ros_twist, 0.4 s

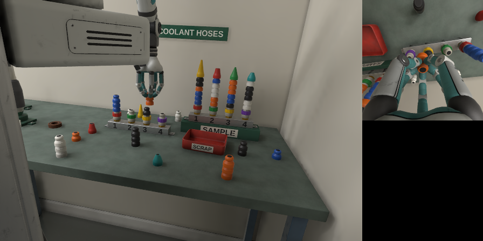R 451 270 1035, 0 -1 -100, 49 87 0, 17, tips 0 -16 146, 16 -5 146, 10 14 147, -10 13 146, -16 -5 147. Base. Camera -85 -428 1231, 68 65 -33, 70 -71 6

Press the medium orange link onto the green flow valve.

twist: {linear: {x: -0.073, y: 0.172, z: -0.044}, angular: {x: 0.01, y: 0.00, z: -0.15}}
gripper: {position: 0.037}
thumb: {thumb_x: 0.000, thumb_y: 0.000, thumb_z: 0.000}
index: {index_x: 0.000, index_y: 0.000, index_z: 0.000}
middle: {middle_x: 0.000, middle_y: 0.000, middle_z: 0.000}
ring: {ring_x: 0.000, ring_y: 0.000, ring_z: 0.000}
little: {little_x: 0.000, little_y: 0.000, little_z: 0.000}
cmd_vel: {linear: {x: 0.000, y: 0.000}, angular: {z: 0.000}}
